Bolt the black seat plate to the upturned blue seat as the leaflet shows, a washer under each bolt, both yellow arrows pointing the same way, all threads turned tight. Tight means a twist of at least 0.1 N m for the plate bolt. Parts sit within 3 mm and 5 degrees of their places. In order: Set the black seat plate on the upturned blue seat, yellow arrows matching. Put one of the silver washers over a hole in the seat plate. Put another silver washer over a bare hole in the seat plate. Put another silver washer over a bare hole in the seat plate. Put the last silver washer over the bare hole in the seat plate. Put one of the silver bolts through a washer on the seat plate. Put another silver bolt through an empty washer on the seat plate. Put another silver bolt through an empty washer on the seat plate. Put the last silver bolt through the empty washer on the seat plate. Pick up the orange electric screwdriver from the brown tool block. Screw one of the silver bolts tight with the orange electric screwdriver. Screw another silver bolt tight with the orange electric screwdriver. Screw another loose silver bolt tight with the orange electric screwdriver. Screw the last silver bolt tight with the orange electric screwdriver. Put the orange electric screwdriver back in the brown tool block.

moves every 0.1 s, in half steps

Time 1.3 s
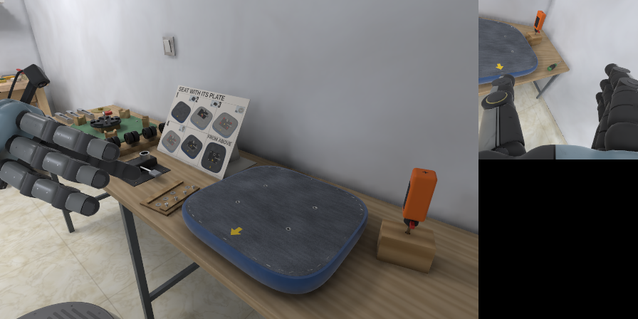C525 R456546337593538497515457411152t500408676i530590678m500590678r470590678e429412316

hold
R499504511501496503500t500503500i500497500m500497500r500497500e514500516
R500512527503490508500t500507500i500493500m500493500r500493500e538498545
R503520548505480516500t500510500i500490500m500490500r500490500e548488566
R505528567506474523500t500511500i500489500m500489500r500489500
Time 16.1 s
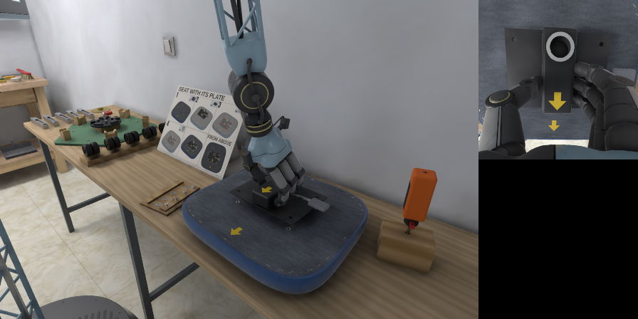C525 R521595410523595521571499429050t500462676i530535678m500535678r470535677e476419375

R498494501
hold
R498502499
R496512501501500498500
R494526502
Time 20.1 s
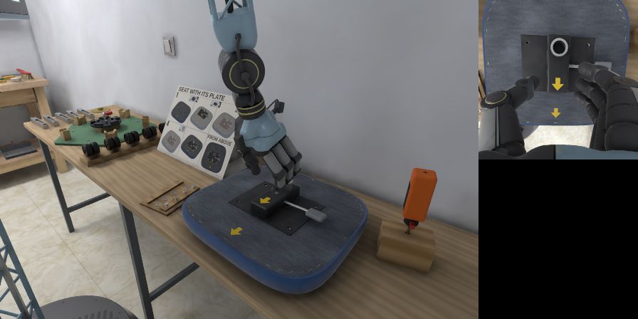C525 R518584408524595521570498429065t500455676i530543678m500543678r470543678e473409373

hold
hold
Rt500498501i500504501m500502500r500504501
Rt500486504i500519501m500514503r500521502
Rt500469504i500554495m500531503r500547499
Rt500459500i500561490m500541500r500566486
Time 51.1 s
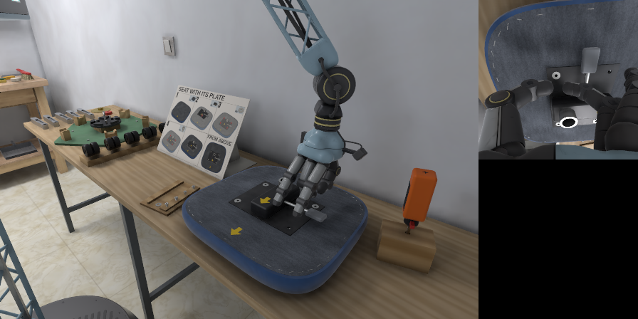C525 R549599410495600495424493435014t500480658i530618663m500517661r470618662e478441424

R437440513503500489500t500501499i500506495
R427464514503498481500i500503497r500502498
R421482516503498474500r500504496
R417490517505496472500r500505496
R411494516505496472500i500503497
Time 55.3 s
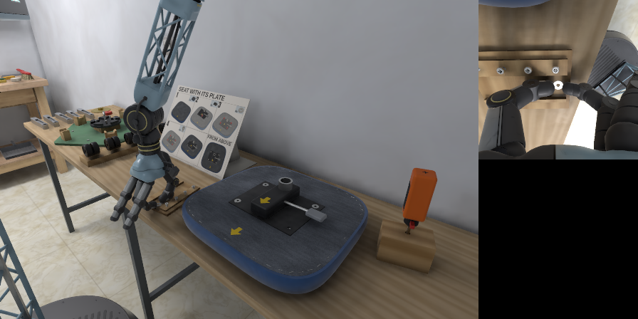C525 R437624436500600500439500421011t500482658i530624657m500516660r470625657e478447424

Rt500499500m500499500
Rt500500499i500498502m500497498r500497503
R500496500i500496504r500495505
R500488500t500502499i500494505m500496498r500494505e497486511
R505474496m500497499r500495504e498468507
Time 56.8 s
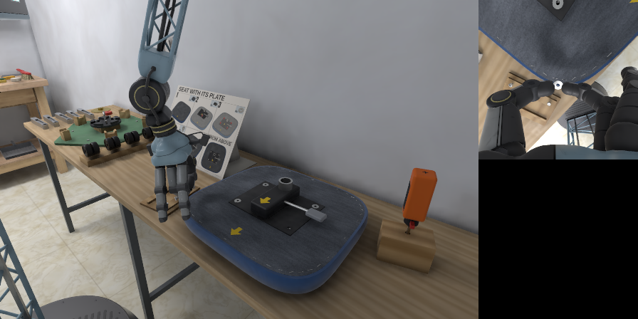C525 R466603421524597505489508401010t500482658i530612666m500516660r470614666e477423417

R566486467484446488500e488482539
R568488467483448490500r500498502
R566488467481448493500
R564488468480446495500
R564490468480446495500
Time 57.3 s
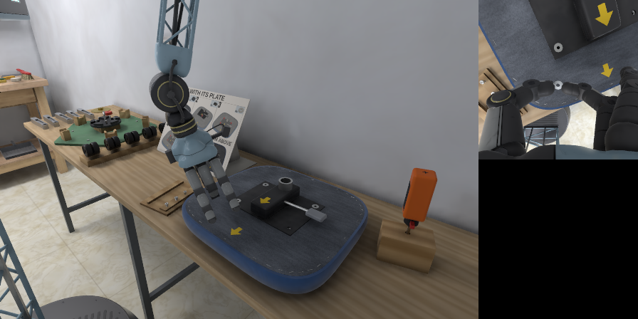C525 R483599412529596504536493407010t500482658i530611668m500516660r470611668e474419424

R566490467481446497500r500501499
R564492468481448497500e494498522
R566492467481448499500e496498516
R564492468480446503500r500499500
R566492467481446505500
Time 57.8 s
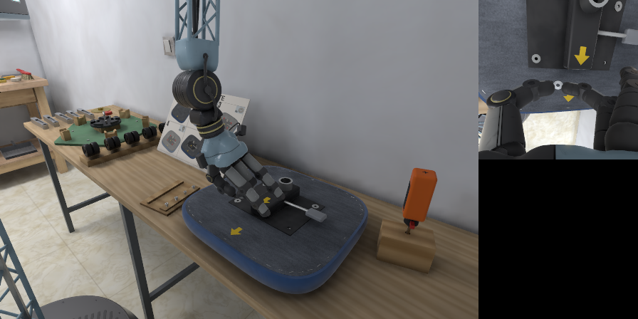C525 R500597404528596502575479437010t500482658i530611668m500516660r470612667e474418427

R568494467484446509500
R564496468486450510500
R558496469489458511500
R551496473491462511500
R545496477493468510500
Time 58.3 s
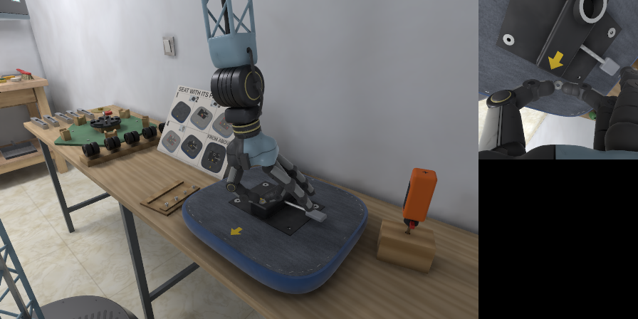C525 R515596396519598500595481476010t500482658i530611668m500516660r470610668e477416406

R538498481496476509500
R533500483498482509500
R533498485498484509500
R533498485498484509500e494524404
R533500485500486508500e494526427
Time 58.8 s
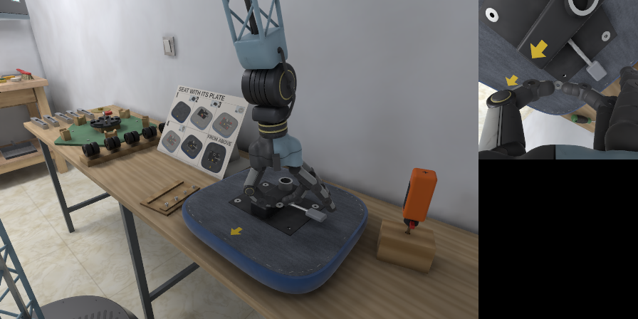C525 R524596391511599499599489495010t500482658i530611668m500516660r470610668e477420376

R529516486500490506500
R529526486501496504500
R517532493
R507526496500500500500
R499516502
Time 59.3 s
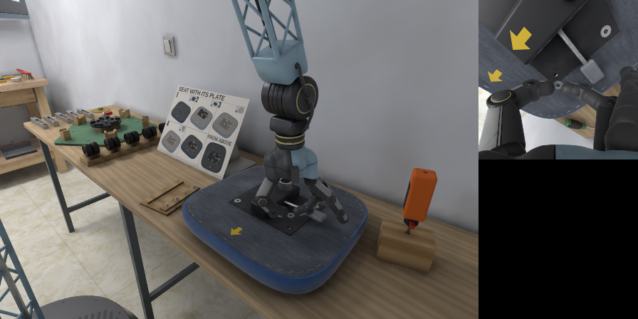C525 R529602388507600500600493499010t500482658i530611668m500516660r470610668e477429368

R499506502500500500500
hold
R499500498
R500502500
R499514502
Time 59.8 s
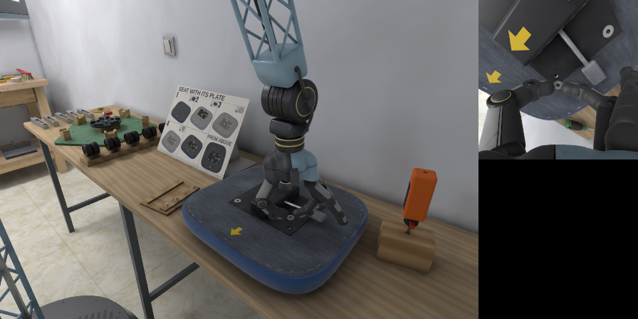C525 R529602388507600500600493499010t500482658i530611668m500516660r470610668e477430368

R496526501
R496532499
R498530499
R498520501
R498512501
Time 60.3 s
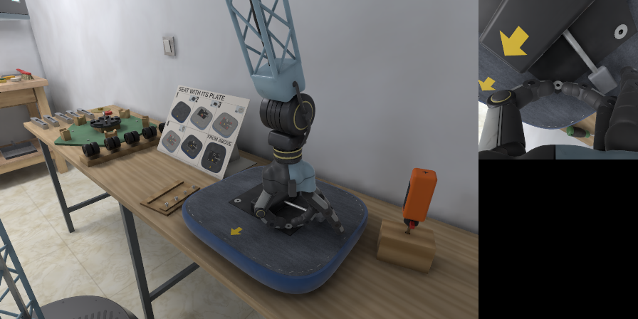C525 R528609388507600500600493499010t500482658i530611668m500516660r470610668e478436370

hold
hold
hold
Rt500501499m500499499
Rt500499500m500501500
R500490500
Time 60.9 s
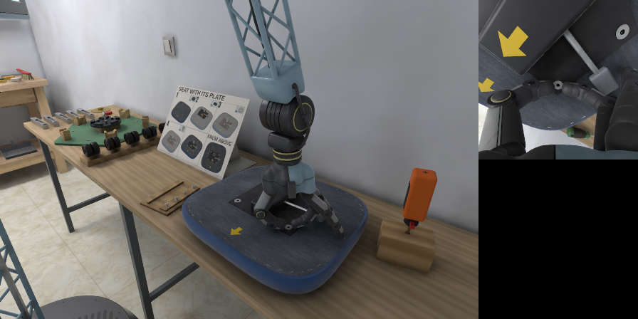C525 R528610388507600500600493499011t500482658i530611668m500516660r470610668e478436370

R500478500m500501500
R493462504t500499500i500505496m500501500r500505497
R478452510i500509493r500510493
R467452515501496496500i500511492r500511492e494438522
R458468520502492491500i500509493r500509493e496444538
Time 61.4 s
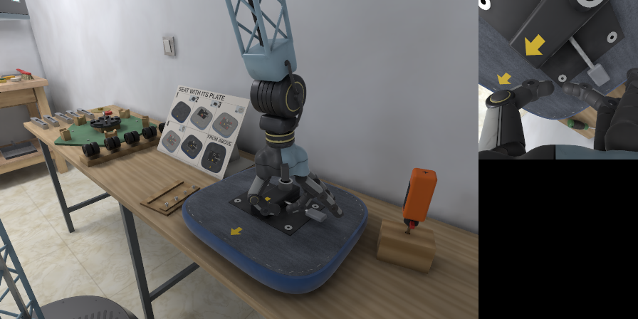C525 R524600391510600501600490501013t500481658i530620661m500517660r470620661e477425372

R454482521504488491500i500506495r500506495e499452565
R452486522506488490500
R454484521503486489500i500504496
R452486522503482489500r500501499
R453490524501478489500e495486616
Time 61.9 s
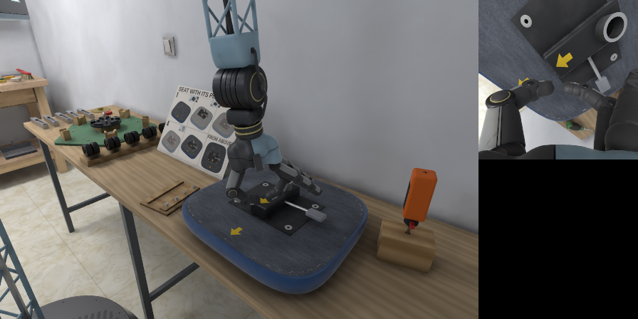C525 R512596396519598506597480514013t500481658i530621660m500517660r470624657e477415398

R452494522501476489500e493496595
R453494524501474487500e491500581
R437494536499464488500e489504580
R422496547496452487500e484510600
R416498555493444490500
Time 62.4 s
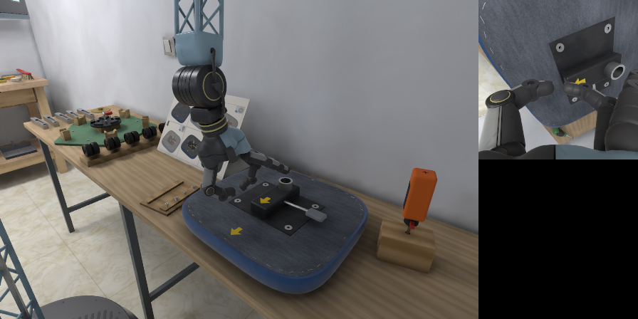C525 R499594404526596512587471539013t500481658i530622660m500517660r470624657e474415421

R419502560490442494500
R423506565489442497500
R425510567489442497500
R428514570488442501500
R431518573487444506500
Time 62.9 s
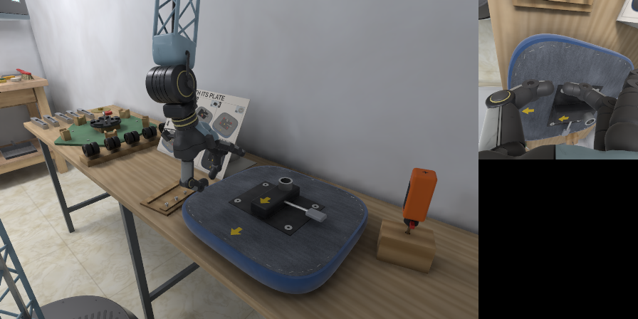C525 R478596423521596516550475583013t500481658i530622660m500517660r470624657e465421451

R435522578484446511500e446514602
R435530580481448514500
R436538584481454516500
R440546581482462517500
R452548565487476514500
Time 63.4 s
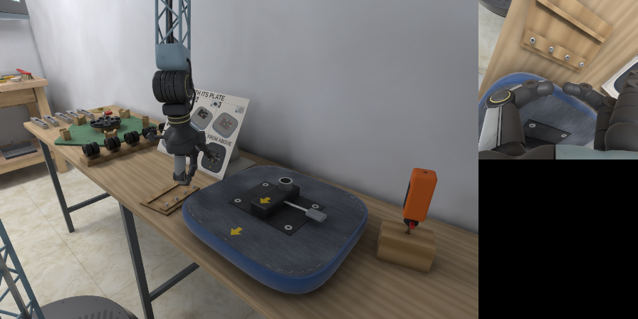C525 R461606443504600506515493599013t500481658i530622660m500517660r470624657e453426472

R463548548490490509500
R473540528495498505500
R484528517
R493514506
hold
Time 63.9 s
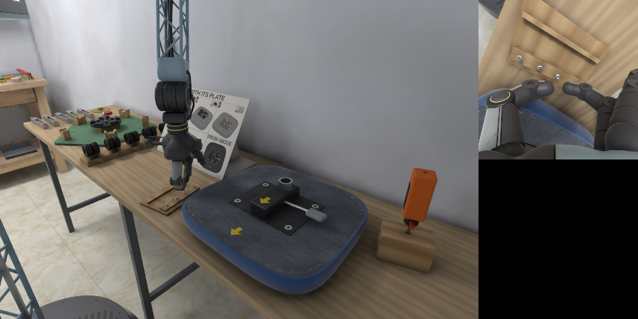C525 R456613449500600503513497599013t500481658i530622660m500517660r470624657e450433477

R500500500
hold
R500502500
R498510501
R496522499
R496528499
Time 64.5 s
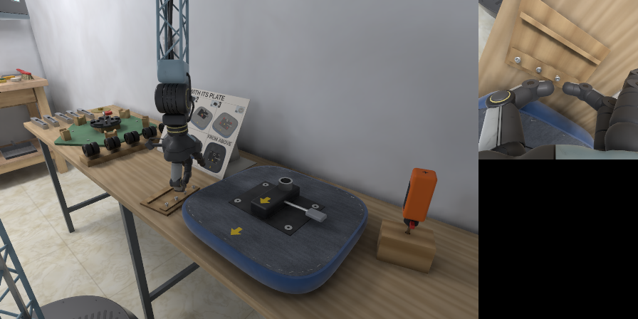C525 R456616449500600504513496599013t500481658i530622660m500517660r470624657e450435477

R498530499
R500522500
R500514500
hold
hold
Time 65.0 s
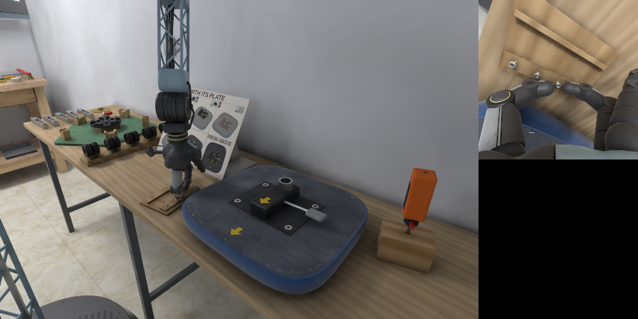C525 R456621449500600504513496599013t500481658i530622660m500517660r470624657e451440478

hold
Rt500503500i500503497m500497500
Rt500505500m500495500
Rm500495500
Rt500504500m500495500
Rt500504500m500495500
Rm500495500
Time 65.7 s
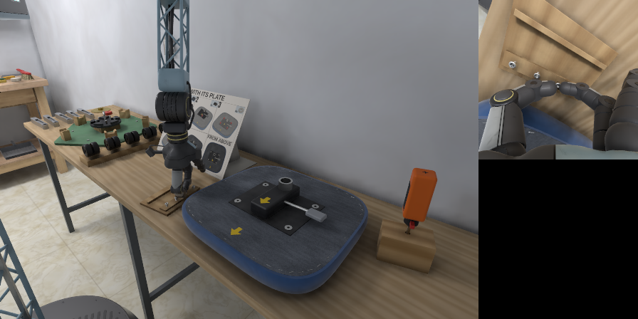C525 R456620449500600504513496599003t500486658i530621661m500512661r470624657e450440478

Rt500500499i500503497m500497498r500499501
Rt500501498i500499500m500496497r500493506
R499498498i500497502
R499490498t500504498i500497503m500495497r500492506e492492508
R502474499i500499501m500495498r500492506e493478504
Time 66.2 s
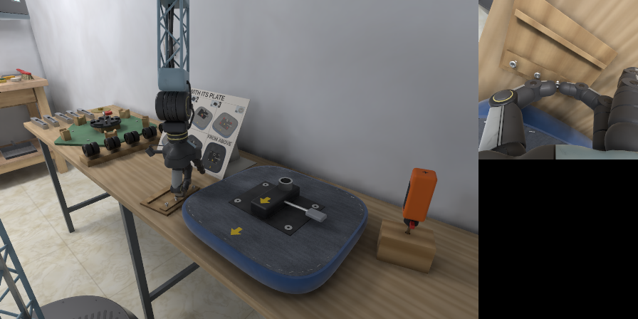C525 R456620449500600504513496599003t500485658i530614666m500511660r470618663e450439479

R508456500r500492506e503454489
R524440495500500494500i500499500r500492505
R545430492501502483500r500493504
R564432491501506473500
R583442491501510466500i500495503r500497502
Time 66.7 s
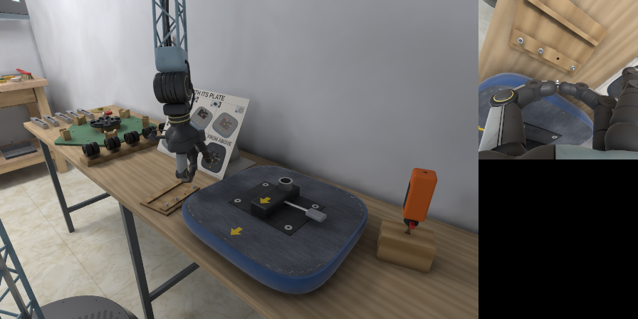C525 R464605447511599504514494599003t500485658i530613666m500511661r470607670e444428483

R599454489501512466500i500493505
R608466485499512475500
R612476485501514487500e519492480
R614486485501516498500e542490457
R598492485501514504500e550488447
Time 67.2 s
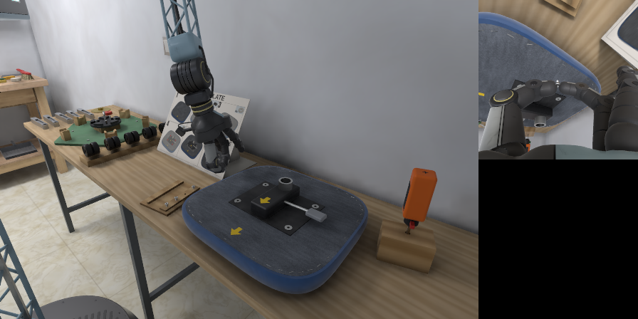C525 R488597444527596503523491597003t500485658i530607671m500511661r470605671e443425483

R564496491502508506500e542486451
R534498495502504508500e535486455
R520498498500502508500e533488455
R520498498500502506500e534484451
R522500496502502506500e535482447
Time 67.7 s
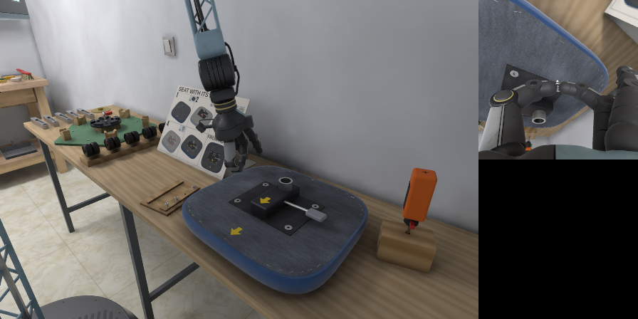C525 R501596443521598502529492595003t500485658i530606671m500511661r470605671e453422470

R520502497502502508500e539486439
R522500498502502508500e541486432
R524498497500502508500e538486433
R522498496502502508500e529492446
R522498496502502506500e521500463
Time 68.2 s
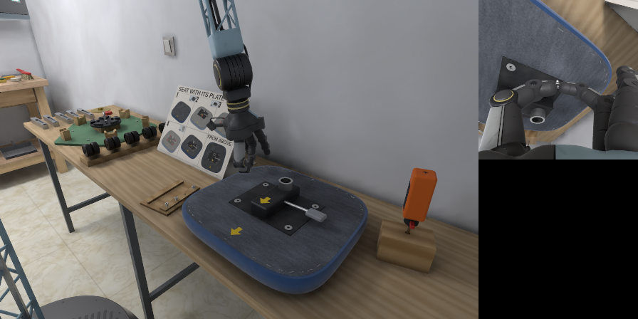C525 R507596442515599503532493595003t500485658i530606671m500511661r470605671e462418455

R526504497500504508500
R538506496501504512500
R542508495501502518500
R542506494500502516500
R534508495
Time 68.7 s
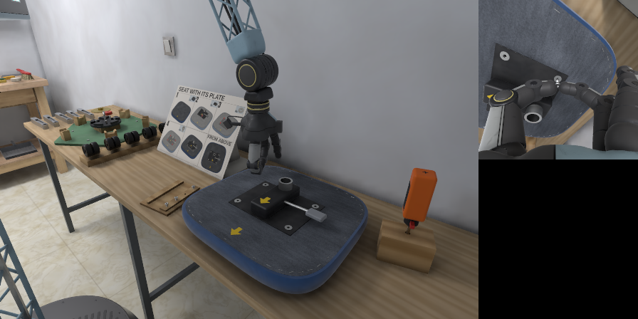C525 R516598440503600503535496594003t500485658i530606671m500511661r470605671e460428463

R524508495501500504500
hold
R504500499500500500500
hold
hold
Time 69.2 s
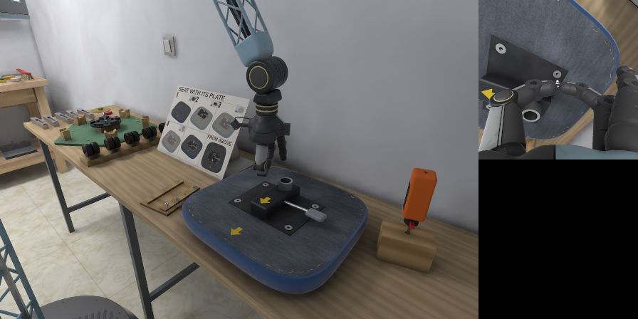C525 R519599440501600503535496594003t500485658i530606671m500511661r470605671e461432463

R500516500
R500530500
R500536500
R500530500
R500520500
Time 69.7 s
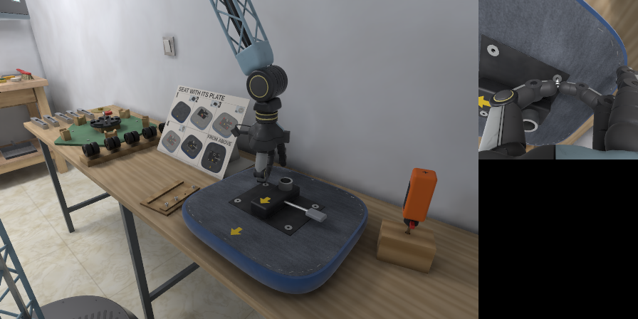C525 R519605440501600503535497594003t500485658i530606671m500511661r470605671e462437463

R498514501
R499510502
R496510501
R498506501
hold
